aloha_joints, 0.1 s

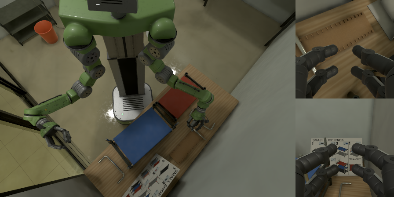R joints 53 0 38 78 135 -121 67, 511 -357 397, 70 71 0, 71 -70 0, 20, tips 18 -18 147, 18 18 147, -18 18 147, -18 -18 147. L joints 48 -26 65 66 69 -108 91, 472 413 165, 58 -21 -79, 8 -95 31, 21, tips 19 18 147, 18 -18 147, -18 -18 147, -18 18 147. Torso joints 711. Base. Camera 639 39 1303, -34 7 -94, 12 99 3
[0.834, -0.455, 1.131, 1.159, 1.210, -1.878, 1.592, 0.16, 0.019, 0.018, 0.147, 0.018, -0.018, 0.147, -0.018, -0.018, 0.147, -0.018, 0.018, 0.147, 0.927, -0.003, 0.664, 1.357, 2.352, -2.106, 1.168, 0.16, 0.018, -0.018, 0.147, 0.018, 0.018, 0.147, -0.018, 0.018, 0.147, -0.018, -0.018, 0.147, 0.711, 0.000, 0.000, 0.000]

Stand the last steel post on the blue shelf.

[0.777, -0.375, 1.116, 1.071, 1.057, -1.870, 1.723, 0.16, 0.019, 0.018, 0.147, 0.018, -0.018, 0.147, -0.018, -0.019, 0.147, -0.018, 0.019, 0.147, 0.927, -0.003, 0.664, 1.358, 2.352, -2.106, 1.168, 0.16, 0.018, -0.018, 0.146, 0.018, 0.019, 0.146, -0.018, 0.019, 0.146, -0.018, -0.018, 0.147, 0.711, 0.000, 0.000, 0.000]
